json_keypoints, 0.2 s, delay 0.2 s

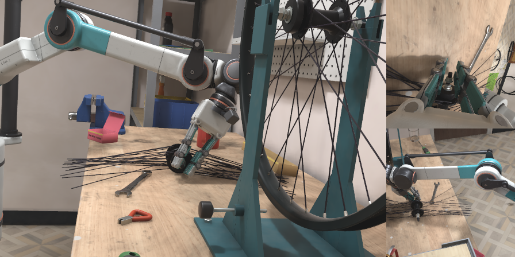R 790 132 41, -22 -46 -86, -68 -56 47, 23. Camera 1303 -672 275, -52 84 -15, 84 54 10
{"arm": {"points": [816.6, 186.5, 144.3, 804.5, 143.7, 30.8, 775.3, 119.4, 51.3]}}

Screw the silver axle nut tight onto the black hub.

{"arm": {"points": [772.3, 149.2, 160.2, 801.8, 141.4, 42.1, 768.5, 113.9, 43.5]}}
